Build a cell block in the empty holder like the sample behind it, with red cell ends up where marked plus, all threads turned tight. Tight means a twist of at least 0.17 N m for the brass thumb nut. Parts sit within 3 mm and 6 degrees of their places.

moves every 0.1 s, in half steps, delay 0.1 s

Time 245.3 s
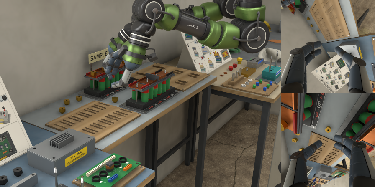C521 R479625617489598484599510492029t500476645i512523646m488523646e587555643 L482596539450577540521556420034t500526646i512475647m488475647e585566559

R501560498i500502501
R504534500
R504514500
hold
R502500501
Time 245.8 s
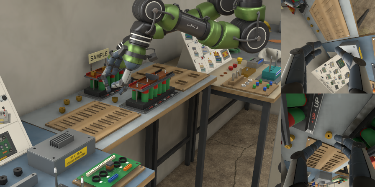C521 R478636616489598483599510493032t500475646i512524647m488524647e581552642 L482596539450577540521556420034t500526646i512475647m488475647e585566559

hold
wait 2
R502502501
R502506501
R499514502499500502500
R499522502
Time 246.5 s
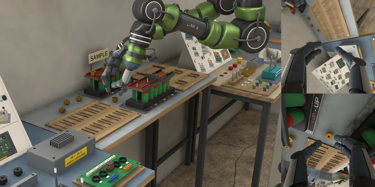C521 R478637616489598483599510492032t500475646i512524647m488524647e581552642 L482596539450577540521556420034t500526646i512475647m488475647e585566559

R499530502
R502530501
R502524501
R504516500
hold
